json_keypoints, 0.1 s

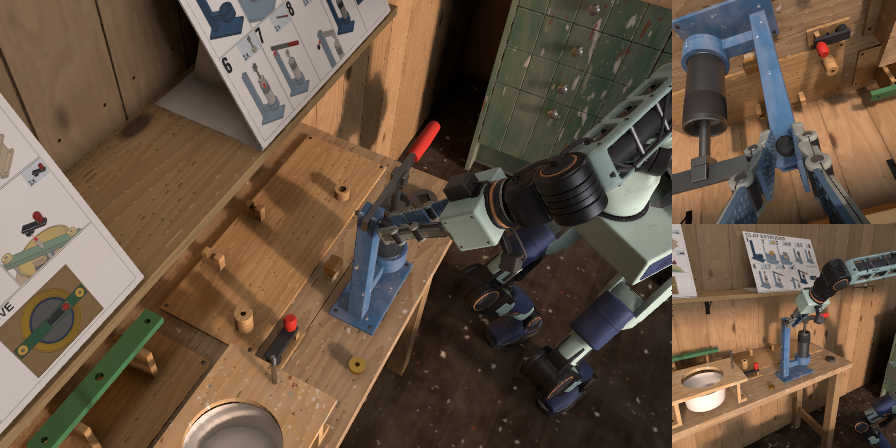R 617 18 266, 38 -61 -70, 86 51 2, 18. Base. Camera 1025 488 999, -35 -54 -77, -87 49 5
{"arm": {"points": [571.9, 90.6, 350.0, 600.6, 7.9, 265.7, 633.5, 27.6, 266.4]}, "base": [0.0, 0.0, 0.000]}

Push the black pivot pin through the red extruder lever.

{"arm": {"points": [575.6, 83.9, 349.8, 612.4, 5.9, 265.8, 629.5, 16.2, 266.2]}, "base": [0.0, -0.1, 0.000]}
